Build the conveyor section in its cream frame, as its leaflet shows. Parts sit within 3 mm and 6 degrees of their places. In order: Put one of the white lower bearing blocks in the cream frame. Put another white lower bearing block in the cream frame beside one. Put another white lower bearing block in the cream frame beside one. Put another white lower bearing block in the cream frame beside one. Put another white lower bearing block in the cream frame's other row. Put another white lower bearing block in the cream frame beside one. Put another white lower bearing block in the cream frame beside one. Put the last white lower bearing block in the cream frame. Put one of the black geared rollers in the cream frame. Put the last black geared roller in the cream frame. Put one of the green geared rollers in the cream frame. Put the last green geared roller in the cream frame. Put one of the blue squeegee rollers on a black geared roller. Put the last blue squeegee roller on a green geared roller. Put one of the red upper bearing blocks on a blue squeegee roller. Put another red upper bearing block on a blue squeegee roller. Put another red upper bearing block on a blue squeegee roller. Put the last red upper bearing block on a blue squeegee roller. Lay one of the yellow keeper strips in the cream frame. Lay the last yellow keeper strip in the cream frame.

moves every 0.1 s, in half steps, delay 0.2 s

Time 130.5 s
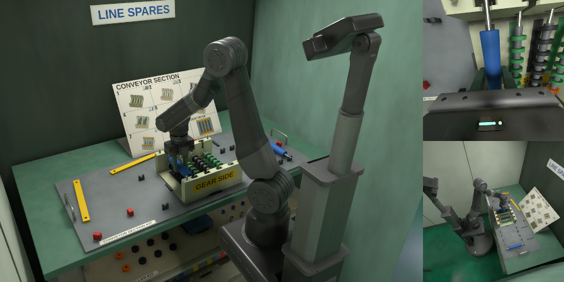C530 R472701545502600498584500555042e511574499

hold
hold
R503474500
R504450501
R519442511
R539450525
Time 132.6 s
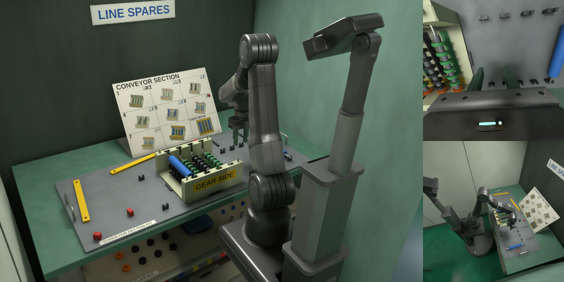C530 R540695590500600499584500555042e539575521

R591522559
R591524559503500500500
R591524559
R584524554
R574524547
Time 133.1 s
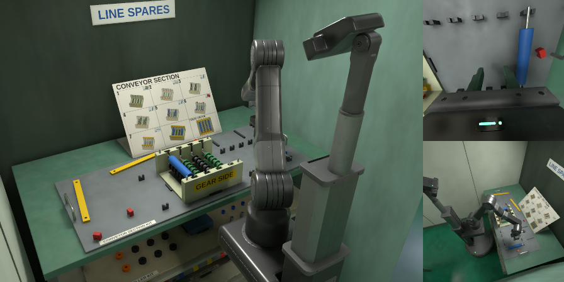C530 R564701606500600500584500555042e549584537

R555520533
R535516520
R514506508
hold
hold
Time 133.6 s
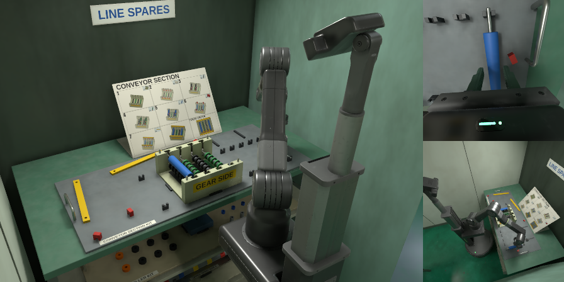C530 R577707615500600500584500555042e555591545

R500498497
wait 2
R498498496
hold
R497496498
hold
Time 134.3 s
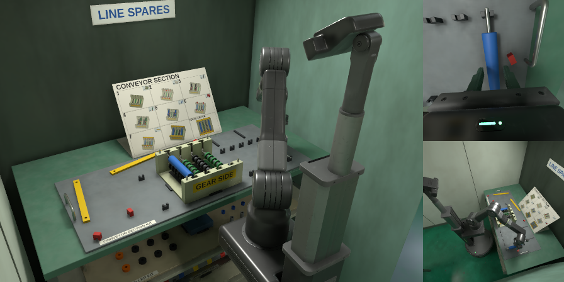C530 R577707615500600500584500555042e555590545

hold
hold
R500510493
R501522491
R502530494
R501532496
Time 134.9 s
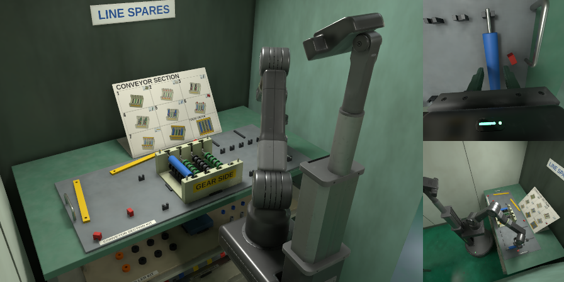C530 R577708614500600500584500555042e555591546

R499530494
R499524494
R500512497
hold
hold
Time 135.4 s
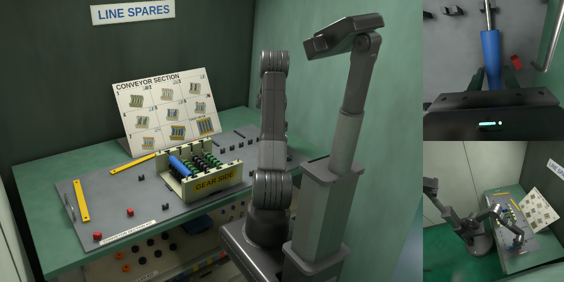C530 R577716614500600500584500555042e555594549

hold
R500498497500500500460
R500498497500500500460
R500498497500500500460
R498498499500500500461
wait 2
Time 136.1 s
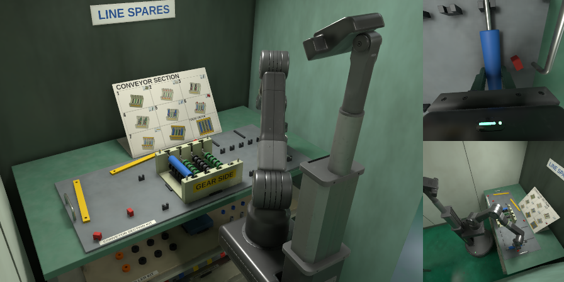C530 R577716614500600500584500555031e556594549

R498484496
R496462495
R482440487
R461426472
R440424460
R428432450
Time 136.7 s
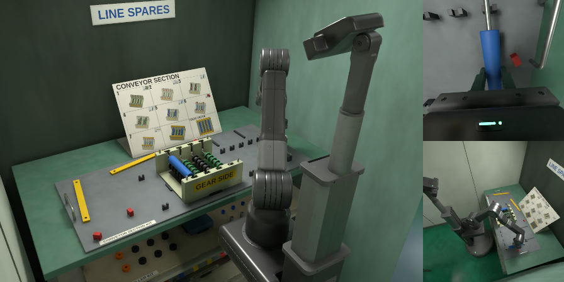C530 R575708612500600500584500555031e553588542

R420444447
R417454444
R415458443
R414462442
R412468441
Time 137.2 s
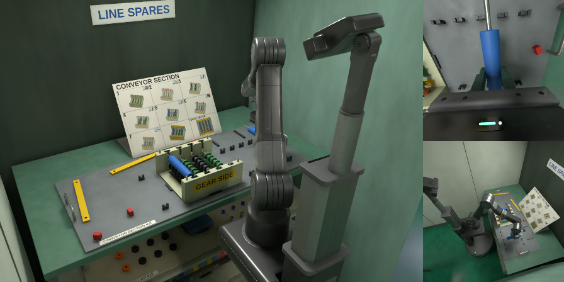C530 R555692599501600500584499555031e544576524

R412472441
R412476441
R412482441
R410490440
R409496441
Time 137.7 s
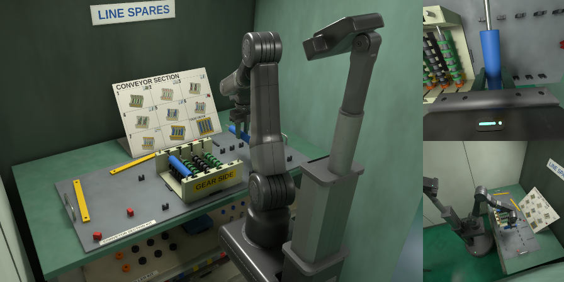C530 R531685584501600500584499555031e537570509

R415508443
R425524450
R445534464
R472534481
R490524493
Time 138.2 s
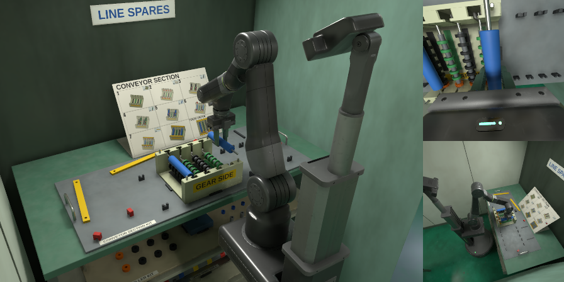C530 R509688569501600500584499555031e530569503

hold
hold
hold
hold
hold
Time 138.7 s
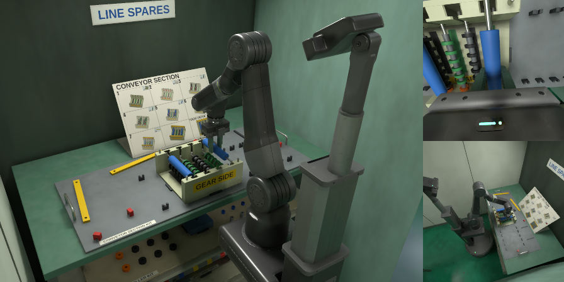C530 R507692568500600500584500555031e529570505

R503498500
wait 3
R501504498502500501500
R501510498
R501512498
R501512498
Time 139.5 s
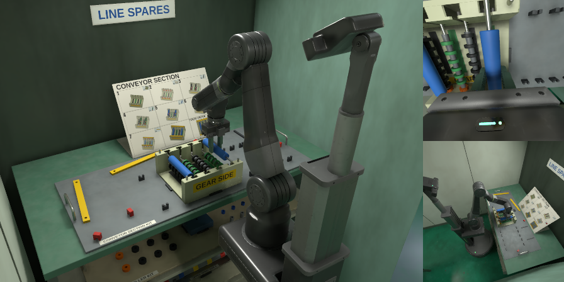C530 R507693568500600500584500555031e529570505

R501514498
R501516498
R501518498
R501518498
R501514498
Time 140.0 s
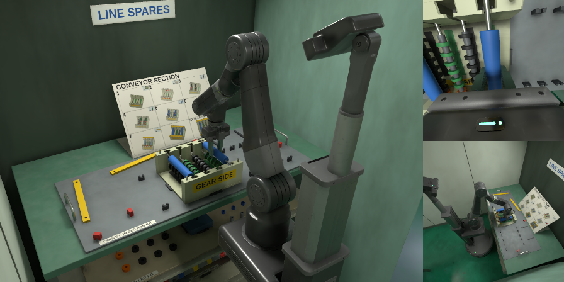C530 R507698568500600500584500555031e527572508

R501510498
hold
hold
hold
R501500498502500501511
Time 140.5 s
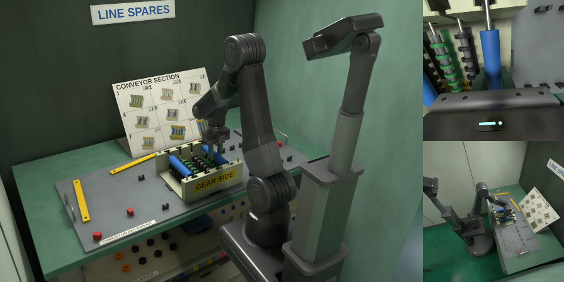C530 R507701568500600500584500555031e525572510

hold
hold
hold
hold
hold
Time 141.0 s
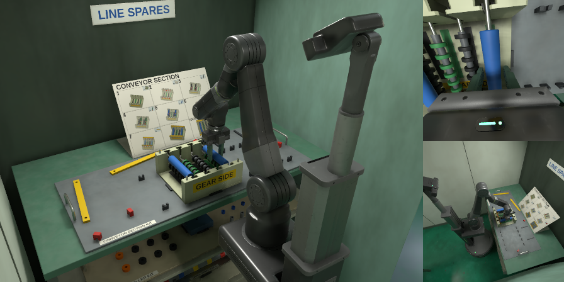C530 R507701568500600501584500555042e526572510

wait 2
R499476502500498500494
R497452508
R489438526500494500500
R481438548500490500500
R471450573500486500500
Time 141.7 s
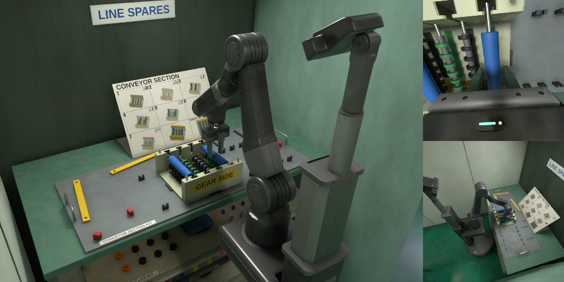C530 R507695570500600501583500556036e528571507

R466466586500486500500
R463482594500484500500
R462492596500484500500
R462502596500484500500
R462512593500484500500
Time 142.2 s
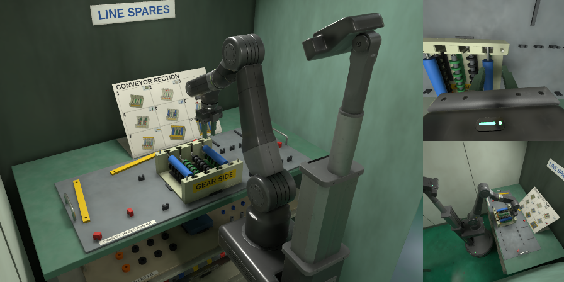C530 R498685591500600500575500566036e522577519

R463524591500484500500
R465534588500484500500
R468548580502484501500
R472560571502484501500
R479568554502486501500
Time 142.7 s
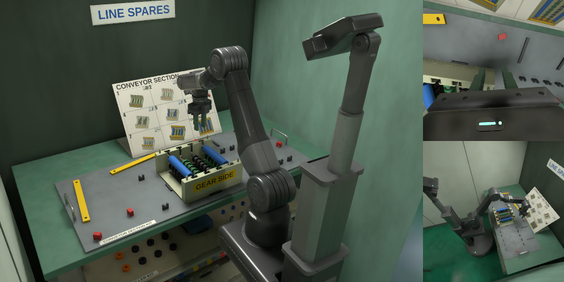C530 R488691616500600499564501577036e513593539

R486570537503488500500
R493554517503492500500
R497536505
R500516500
R501504498500500500500
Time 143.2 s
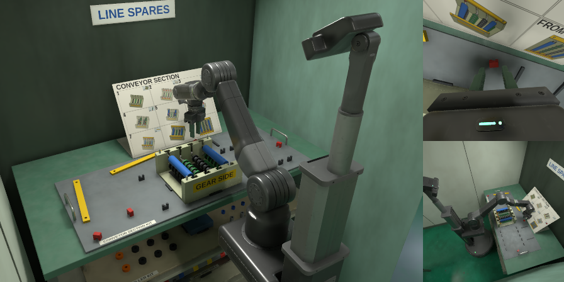C530 R483707627500600500556500583036e508606549

R501498498
hold
R501500498
R502512497
R502524497
R502528497
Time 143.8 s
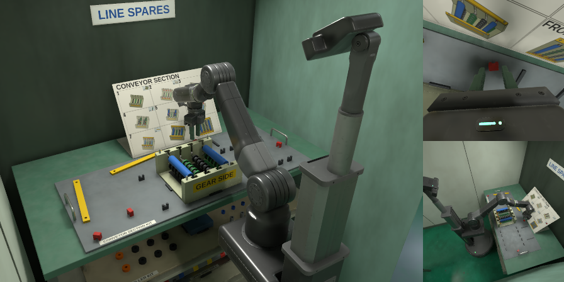C530 R483709627500600500556500583036e508607549

R502524497
R501514498
R501504498
hold
hold
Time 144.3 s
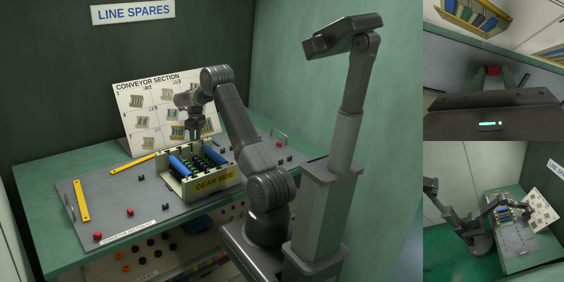C530 R484715627500600500556500583036e507609551

R501498498500500500464
hold
hold
hold
hold
hold
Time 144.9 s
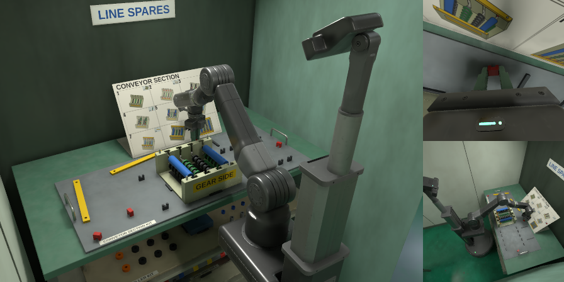C530 R484715627500600500556500583023e507609551

R501494498
R502476490498504499500
R505454479498508496500
R509432460496516492500
R514422442491524489500
R518422429488526486500
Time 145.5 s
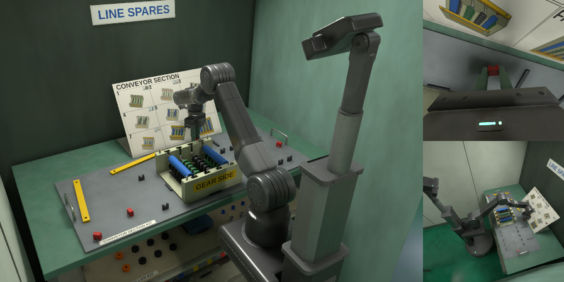C530 R485709624502600499559500581023e508603546

R518428422486526488500
R518434415486526488500
R519440413486526488500
R517458419487522491500
R514478432489518492500
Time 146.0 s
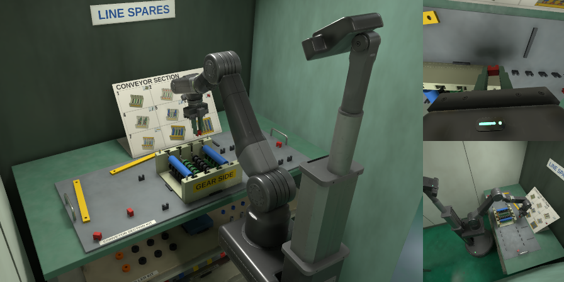C530 R489690604511598487577500564023e512589533

R509500455492512494500
R504512476
R502512490498502499500
hold
hold
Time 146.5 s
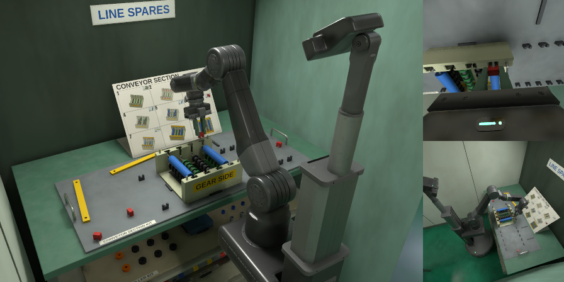C530 R491687592514597479584500555023e513586529

hold
R501508498
R501518498500500503500
R500516500502500504500
R500506503508500506500
R500500500518500510500
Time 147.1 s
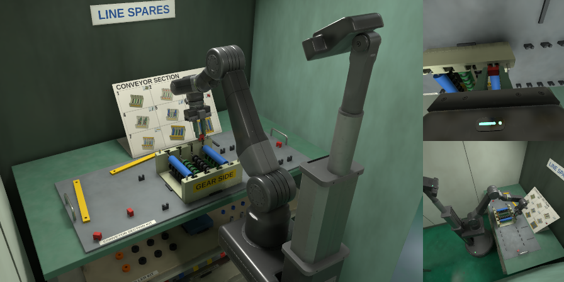C530 R491691592513597479584501555023e513587530

R501500498524500514500
R501502498525500517500
R502506497523500516500
R502508497513500509500
R501510498
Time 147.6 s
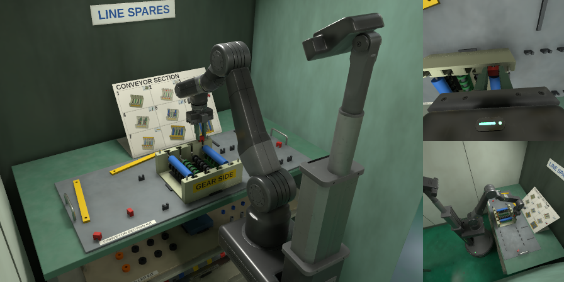C530 R492691592502600496584500555023e518580522

R501508498500500500500
hold
hold
R501498498500500500513
hold
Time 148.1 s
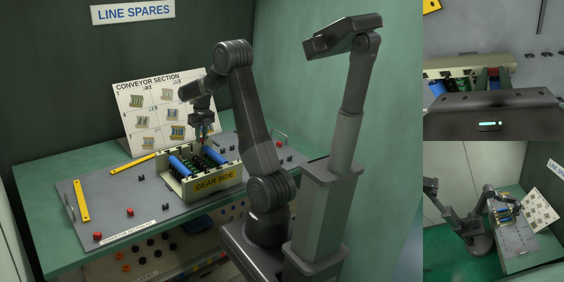C530 R492693592500600500584501555023e518580522

hold
hold
hold
hold
R501478498
R503456500
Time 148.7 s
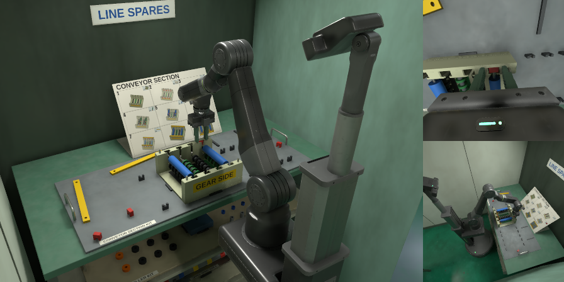C530 R492693592500600499584501555036e518580522

R518454503
R539468510500504500500
R569486524500516500500
R592498533500528500500
R605510535500536500500
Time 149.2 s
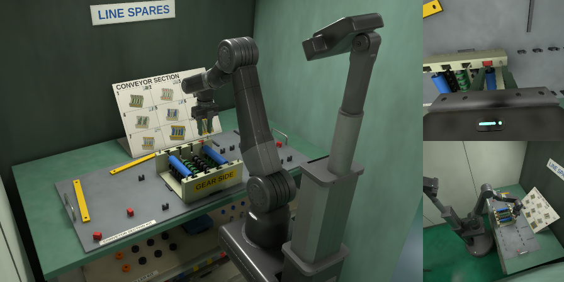C530 R500685594500600500586501551036e523577520

R606516533501538498500
R605520535501536498500
R604522533501536498500
R604524533500536500500
R604524533500538500500
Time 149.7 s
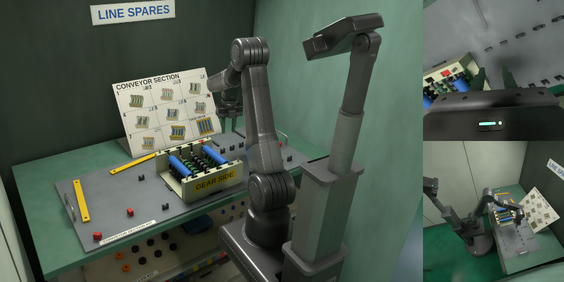C530 R528690604500600500598500519036e533579528

R604528533501538498500
R601528534501536498500
R601530534501536498500
R602530532501536498500
R602532532500536500500
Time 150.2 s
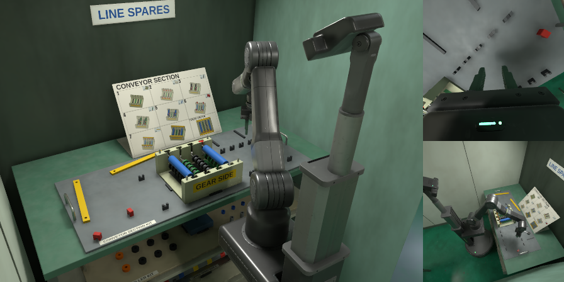C530 R555697614500600500599500485036e545585539

R599532533500536500500
R593532531501534498500
R582530526501530498500
R559526517501518498500
R536518511501508498500
